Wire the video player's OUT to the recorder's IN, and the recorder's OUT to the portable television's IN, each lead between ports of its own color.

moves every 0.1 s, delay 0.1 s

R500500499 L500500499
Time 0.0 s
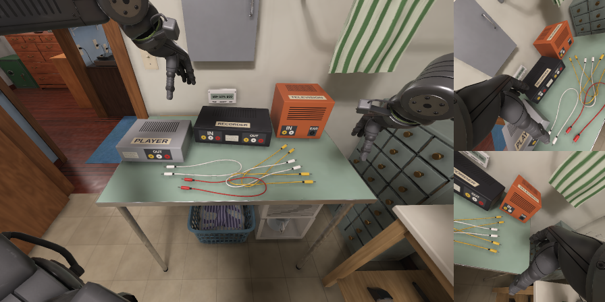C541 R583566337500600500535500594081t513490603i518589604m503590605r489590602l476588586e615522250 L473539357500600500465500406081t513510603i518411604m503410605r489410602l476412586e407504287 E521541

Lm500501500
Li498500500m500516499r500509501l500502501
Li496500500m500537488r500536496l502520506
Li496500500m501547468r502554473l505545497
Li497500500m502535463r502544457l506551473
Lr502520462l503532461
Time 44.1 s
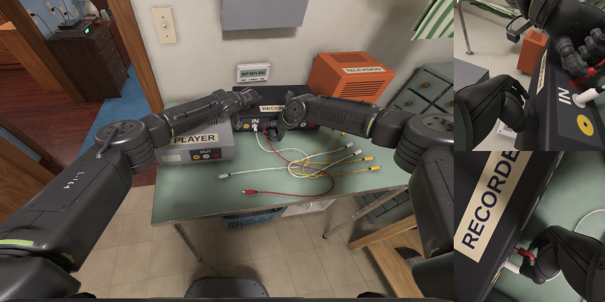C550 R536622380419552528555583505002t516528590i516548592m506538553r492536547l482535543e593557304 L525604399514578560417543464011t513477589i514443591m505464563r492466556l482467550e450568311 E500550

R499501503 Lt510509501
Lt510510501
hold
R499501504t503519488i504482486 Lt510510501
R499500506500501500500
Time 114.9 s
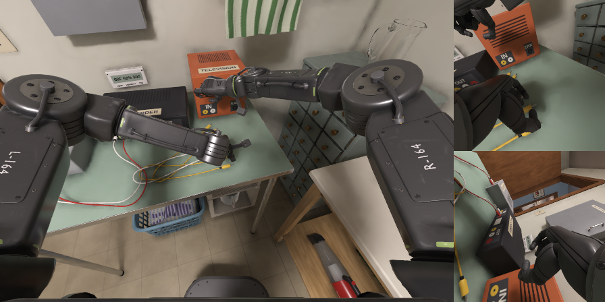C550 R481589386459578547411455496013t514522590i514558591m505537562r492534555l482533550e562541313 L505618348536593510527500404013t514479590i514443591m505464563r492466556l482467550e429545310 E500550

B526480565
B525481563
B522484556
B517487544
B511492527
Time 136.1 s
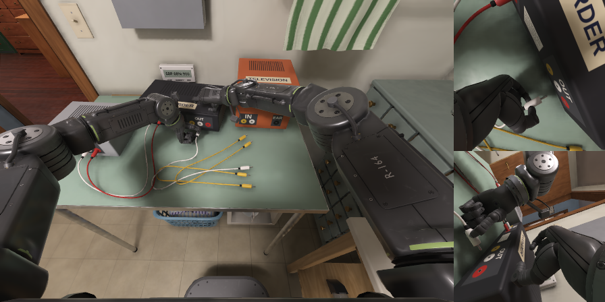C550 R478600392461578549410456499021t522514589i514558591m505537562r492534555l482533550e553551314 L473622374583553518554416495003t515473591i515452591m505462552r491464547l482465543e412564301 E500550

Rt495507501
Rt496504500
R501500499t498502501
hold
hold
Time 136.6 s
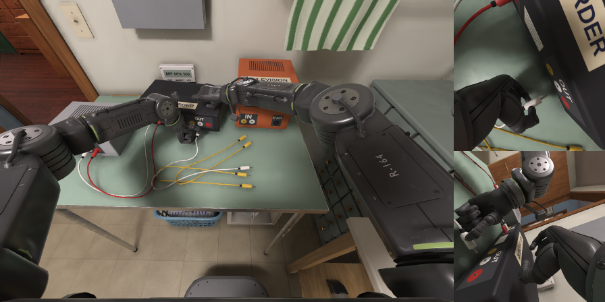C550 R477598392460578549411455499014t515521590i514558591m505537562r492534555l482533550e553550314 L473622374583553518554416495003t515473591i515452591m505462552r491464547l482465543e412564301 E500550

L500501498
R501500499
hold
R501500499
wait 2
R500503504 L500491498
R499507510501501500500 L499485497
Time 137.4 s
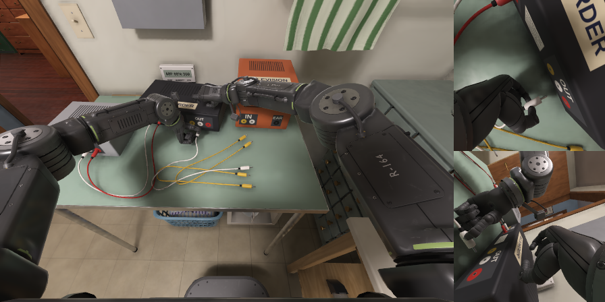C550 R478598392460578549411455499013t514521591i514558591m505537562r492534555l482533550e553550314 L473622374583553518554416495003t515473591i515452591m505462552r491464547l482465543e412564301 E500550

R498516512 L497491498502501499500
R497523511 L494504500503501499500
R498523507 L496511506503501499500e502504500
R499519504 L498511510e508502504
R500512501 L501506509e509500505
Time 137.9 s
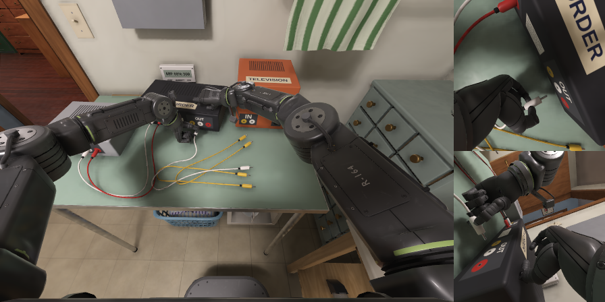C550 R477604397461577549411455499012t514522590i514558591m505537562r492534555l482533550e544559312 L472621374584551519553416492003t515473591i515452591m505462552r491464547l482465543e410563300 E500550

R500511500 L501504506e506501503
hold
Rt504496501
Rt505495501
Rt506494502
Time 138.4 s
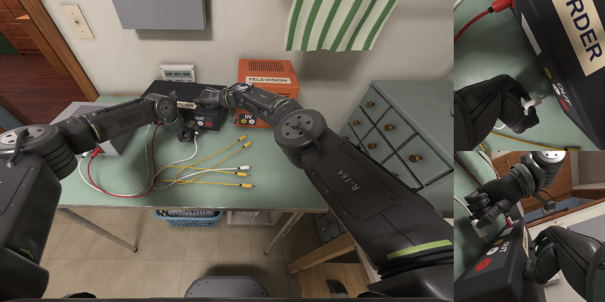C550 R477605398462578550410457499010t511525589i514558591m505537562r492534555l482533550e540562312 L472622377584551519553416492003t515473591i515452591m505462552r491464547l482465543e413564302 E500550

Rt507493502
hold
R500508498t509492502 L500501502
Rt510492502
Rt511491502
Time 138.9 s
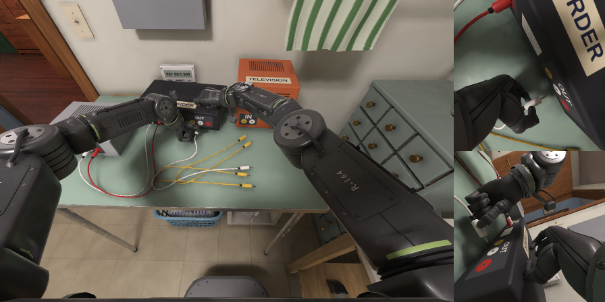C550 R477605398462578550410457499010t510524589i514558591m505537562r492534555l482533550e539562312 L472622377584551519553416492003t515473591i515452591m505462552r491464547l482465543e413564302 E500550

Rt512491502
Rt513491502
Rt514490502
hold
Rt514490502 Lt500493496i501506497
L501501502
Rt514490501 L502501505499499500500
L503501509
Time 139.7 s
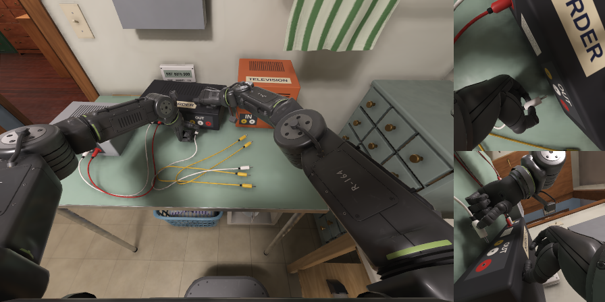C550 R477605398462578550410457498011t511523590i514558591m505537562r492534555l482533550e540562312 L472622377584551519553416492003t514473590i515452591m505462552r491464547l482465543e413564302 E500550

L503501511
Rt513490500 L503501513500499501500
Rt513490499 L502500514
L502500512
hold
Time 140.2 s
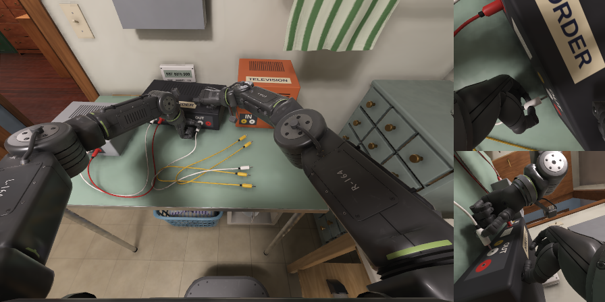C550 R477605398462578550410457498012t512523588i514558591m505537562r492534555l482533550e540562312 L473622382583552520554416493003t514473590i515452591m505462552r491464547l482465543e418564304 E500550

hold
L501501501t501490496i502509496
Lt501492497i501507497
Rt511491500 Li501507496
Lt501491496i501509495
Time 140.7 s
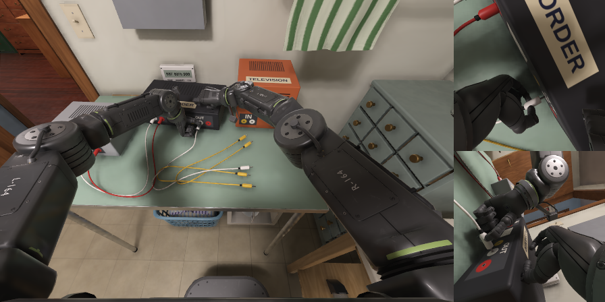C550 R477605398462578550410457498013t512522588i514558591m505537562r492534555l482533550e540562312 L473622384583552520554416493002t514472590i516452591m505462552r491464547l482465543e420565305 E500550

Lt501493497i502508496
Rt511491501
hold
Rt511491501
hold
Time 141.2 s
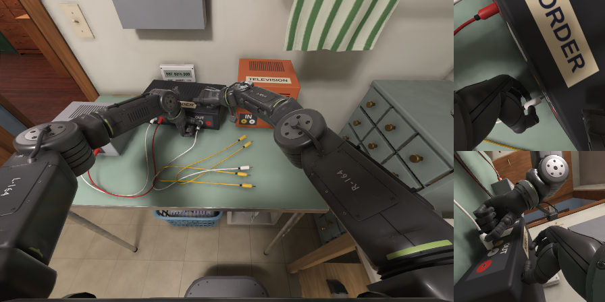C550 R477605398462578550410457498013t511522588i514558591m505537562r492534555l482533550e540562312 L473622384583552520554416493003t515472590i517452591m505462552r491464547l482465543e420565305 E500550

Rt511491501
hold
Rt511491501
Rt510491501
hold
L501501501t500492496i500509495
Rt510491501 L502501504t500491496
L502501506
Rt509492501 L502501507
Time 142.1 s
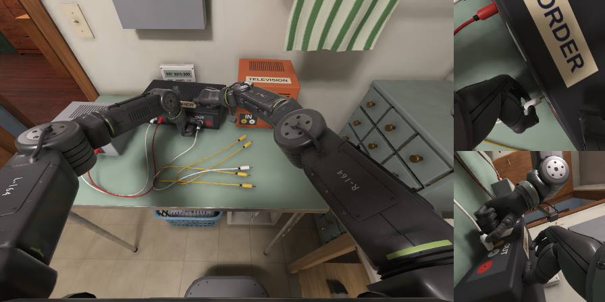C550 R477605398462578550410457498013t510521589i514558591m505537562r492534555l482533550e540562312 L473622384583552520554416493002t515472590i515452591m505462552r491464547l482465543e421565305 E500550

Rt509492501 L502500508t501490495i502510494
L502500508t502488494i503512493
Rt509492501 L503500508t503486493i503513491
Rt509492501 L503500509t503484492i503515490
L503500508t503483490i504517488
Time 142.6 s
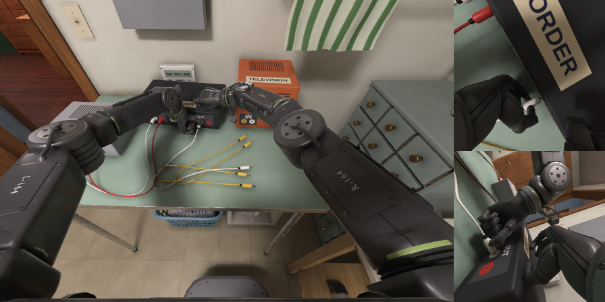C550 R477605398462578550410457498015t509520589i514558591m505537562r492534555l482533550e540562312 L474622387583552520554416493002t514471590i515452591m505462552r491464547l482465543e424565307 E500550

Lt503481489i504518486
Rt509493500
hold
hold
Rt509494501
Rt510494501
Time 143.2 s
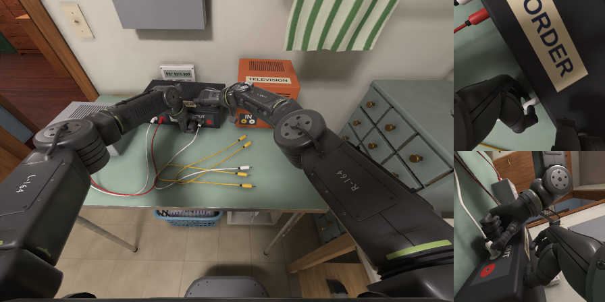C550 R477605398462578550410457498016t507519588i514558591m505537562r492534555l482533550e540562312 L474622388583552520554416493001t514471590i516452591m505462552r491464547l482465543e426565307 E500550

Rt509494501
Rt510494501
Rt509494501
R501507498499501502500t510494501
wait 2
Rt509494501
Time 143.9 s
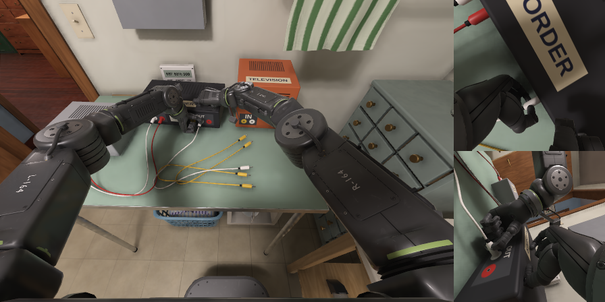C550 R477605397462578550410457499016t507519589i514558591m505537562r492534555l482533550e540562312 L474622388583552520554416493001t514471590i516452591m505462552r491464547l482465543e427565307 E500550

Rt510494501
Rt509494501
Rt510494501
Rt509494501
Rt510494501
Rt509494501
Rt510494501
Rt509494501
Rt510494501
Rt509494501
Rt510494501
Rt509494501
Rt510494501
Rt509494501
Rt510494501
Rt509494501
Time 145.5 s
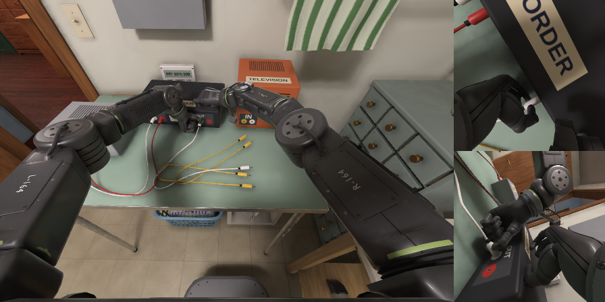C550 R477605397462578550410457499015t507519589i514558591m505537562r492534555l482533550e540562312 L474622389583552520554416493001t515471590i516452591m505462552r491464547l482465543e427565307 E500550

Rt510494501
Rt509494501
Rt510494501
Rt509494501
Rt510494501
Rt509494501
Rt510494501
Rt509494501 Lt502482490i504519485
Rt510494501
Rt509494501
Rt510494501
Rt509494501
Rt510494501
Rt509494501
Rt510494501
Rt509494501
Rt510494501
Rt509494501
Rt510494501
Rt509494501
Rt510494501
Rt509494501
Rt510494501
Rt509494501
Rt510494501
Rt509494501
Rt510494501
Rt509494501
Rt510494501
Rt509494501
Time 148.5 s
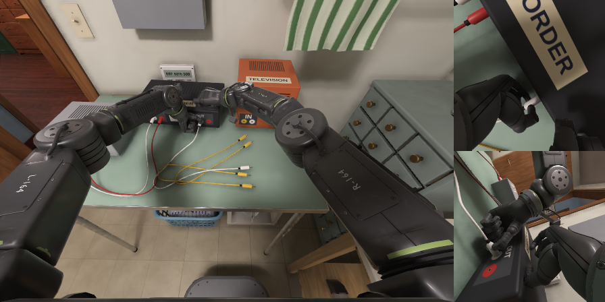C550 R477605397462578550410457499015t507519589i514558591m505537562r492534555l482533550e540562312 L474622389583552520554416493001t515471590i516452591m505462552r491464547l482465543e427565307 E500550

Rt510494501
Rt509494501 Lt501489495i502513492
Rt510494501 Lt500498499i500503499
Rt509494501 L501500498t500501500i500499500
Rt510494501 Lt500501500
Rt509494501 L501501498t500502500i500499500
Rt510494501 Lt500503500i500498500
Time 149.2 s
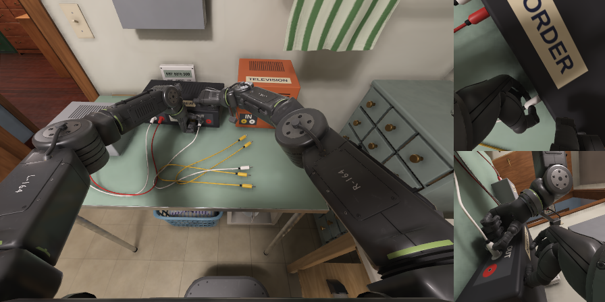C550 R477605397462578550410457499015t507519589i514558591m505537562r492534555l482533550e540562312 L474621388583552520554416493004t516473590i516450592m505462552r491464547l482465543e426565307 E500550

Rt509494501 Lt499507500i499493499m500501503r500501502l500500501
Rt510494501 L500501499t499505500i499492499m500501505r501502503l501502503
Rt509494501 L498498499i499495499r500502505l500502504
R500505498t510494501 L492491497i499499500m500500505l500501502
R501502498t509494501 L487482496m500500505r500500502l500500502
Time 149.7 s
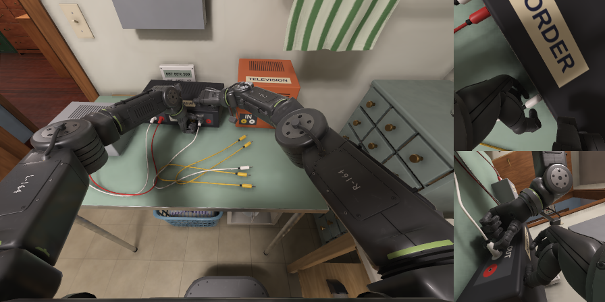C550 R477605397462578550410457499015t507519589i514558591m505537562r492534555l482533550e540562312 L474621388583552520554416493013t515478590i515442591m505463557r492466551l482467546e426565307 E500550

R501498497t510494501e513498503 L485474496503502502500r500500502
R502494496 L486469497506504505500m500501503
R503491495 L491471497510508509500r500500502l501500501
R504489494t507497500 L495473497512510512500r500500502l500500501
R505487494 L498473498514511513500l500500501e488478496
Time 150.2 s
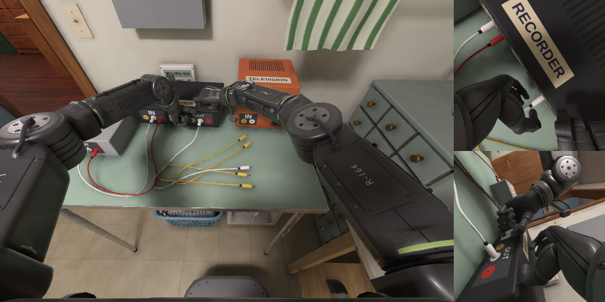C550 R477603396462578549410456500020t515514590i514558591m505537562r492534555l482533550e545559312 L468611386581556520559421484013t515479590i514443591m505464562r492466554l482467548e418559305 E500550

R506487492t500503500 L499473499515512514500t499505500i499495500l500500501e490477496
R507488491t498507500 L500473501515512514500t499510501i499490500l501500501
R508490490 L499475504515512514500t498514504i498486504l501500501
R509491491t498505500 L497478507515512514500
R509492490t499502501 L496481510515512514500
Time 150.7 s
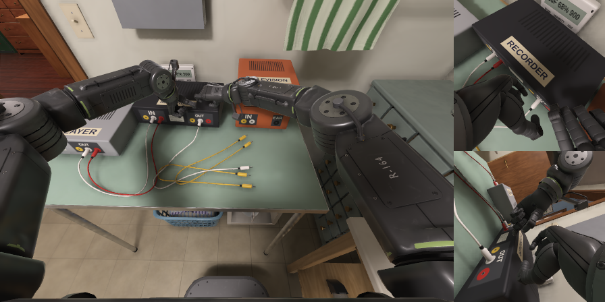C550 R480598394461578550410456500015t516520590i514558591m505537562r492534555l482533550e554553314 L467600387571567520568439459030t513490593i513431594m505464563r492466555l482467549e414551303 E500550

R509493490t499501501 L495485512515512514500
R509493489 L494488515515511514500t500501500
R510494489 L492492518515511514500
R510494489 L491495520515512514500
R509495489 L490497521516512514500
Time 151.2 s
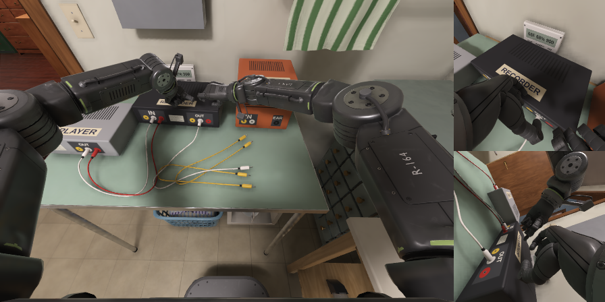C550 R483595390461578550410455500013t515521591i514558591m505537562r492534555l482533550e562549313 L464595394561576523569464437035t513494594i512428595m505464563r492466555l482467550e414548303 E500550

R510496488 L491500521516512514500
R510496488 L491502519516511514500
R510496489 L493504517514511513500
R509497490 L492508517512509510500e505505503
R507498491 L492513516509506508500e509506505
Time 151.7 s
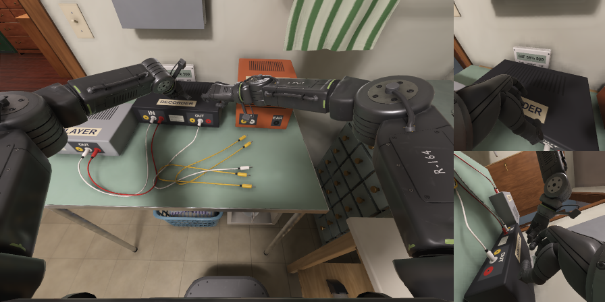C550 R487593386461578550410455500013t515521591i514558591m505537562r492534555l482533550e570546312 L460595402550581530561492422035t513494594i512428595m505464563r492466555l482467550e416549304 E500550

R506499493 L493516513
R504499495 L495516508
R503499497
hold
L500502499500500500500
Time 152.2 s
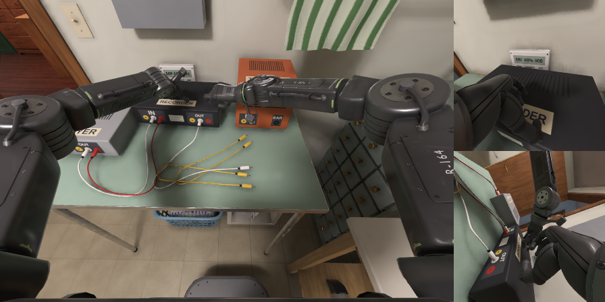C550 R489592384461578550410455500013t515521591i514558591m505537562r492534555l482533550e573545311 L458600407546582533559500419035t513494594i512428595m505464563r492466555l482467550e419552305 E500550

L500501499
hold
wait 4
R499501498 L500500497
hold
hold
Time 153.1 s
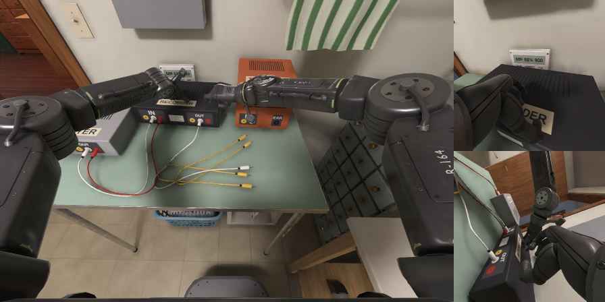C550 R489592384461578549410455500013t515521591i514558591m505537562r492534555l482533550e573544311 L458601407547582533559500419035t513494594i512428595m505464563r492466555l482467550e419552306 E500550

hold
L501500499
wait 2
L501504501
L501508503
L501513504
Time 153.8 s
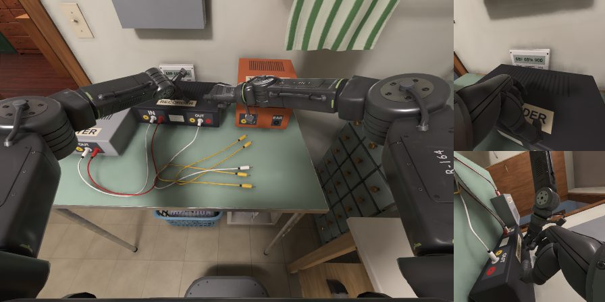C550 R489593384461578549410455500013t515521591i514558591m505537562r492534555l482533550e573545311 L458601407547582533559500419035t513494594i512428595m505464563r492466555l482467550e419552306 E500550

L501515505
L501514504
L500512501
L500510500
L500508499
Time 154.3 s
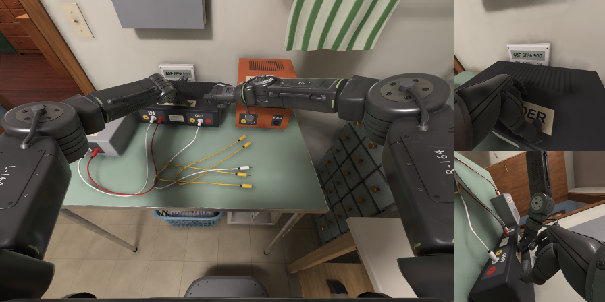C550 R489593384461578549410455500013t515521591i514558591m505537562r492534555l482533550e573545311 L458606409547582533559500419035t513494594i512428595m505464563r492466555l482467550e422555307 E500550

L500508499i500499500
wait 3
L501507499t498501501
Li498499501
Lt497501501
hold
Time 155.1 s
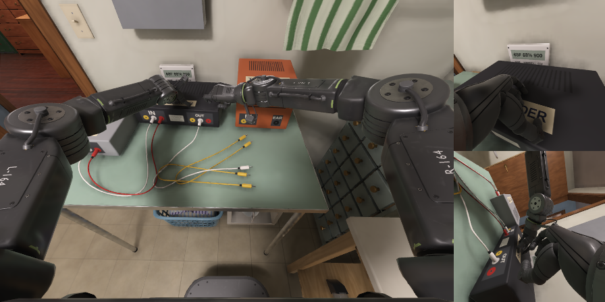C550 R489592384461578550410455500013t515521591i514558591m505537562r492534555l482533550e573545312 L458606409547582534558500419035t514493594i514427594m505464563r492466555l482467550e422556307 E500550

Li497500501
L501507497t496502501
L502507495
L503507492
L504508489t496503501i498501501
L505508486t496504501i498503501
L506508484t495504501
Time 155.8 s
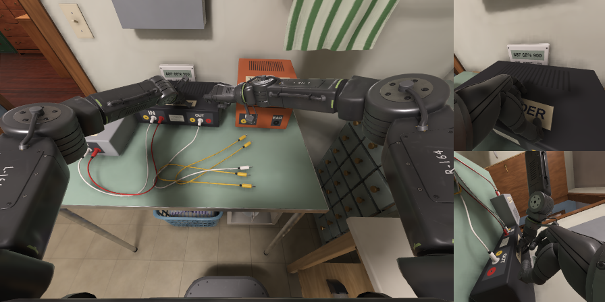C550 R489593384461578549410455500013t515521591i514558591m505537562r492534555l482533550e573545312 L458606408546582534558501419036t514492594i513424595m505464563r492466555l482467550e420556306 E500550

L508508483i498505501
L508508482t495505500i498506501e490497495
L510508481t495507500
L509508481t495507500i498506501
L508508482i498506500
